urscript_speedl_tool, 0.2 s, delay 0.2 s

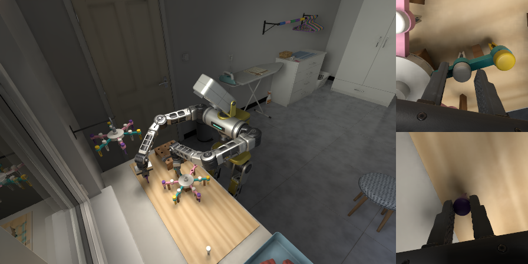R -422 1019 907, -11 97 22, 90 0 43, 22. L -193 1010 933, 0 100 -1, -6 1 100, 36. Base. Camera 1113, -3 59 81, 100 6 0

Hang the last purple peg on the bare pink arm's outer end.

speedl(in_tool([0.003, 0.000, -0.012, 0.00, 0.00, 0.00]), a=5) # right
rq_move(223) # right
speedl(in_tool([-0.004, -0.015, -0.064, 0.00, 0.00, -0.02]), a=5) # left
rq_move(172) # left
set_base([0.000, 0.000, 0.00])
